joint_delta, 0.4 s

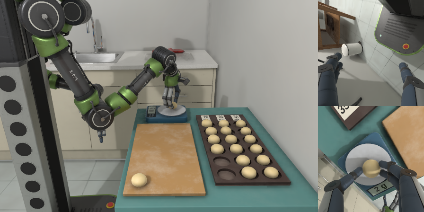R joints -27 15 112 18 -91 158, 504 34 922, 0 0 -100, -57 -82 0, 35, tips 0 -27 145, 12 26 147, -12 26 146. L joints -4 -52 126 0 -74 -71, 147 130 713, 16 -63 -76, -19 74 -65, 126, tips 0 75 145, 12 -74 147, -12 -74 147. Torso joints 577. Base. Camera 383 -1051 1351, 5 93 -38, 100 -6 -2

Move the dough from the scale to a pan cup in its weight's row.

R630502517575443413484t500507499i500493499m500495499 L501500500500500499500 B500500500
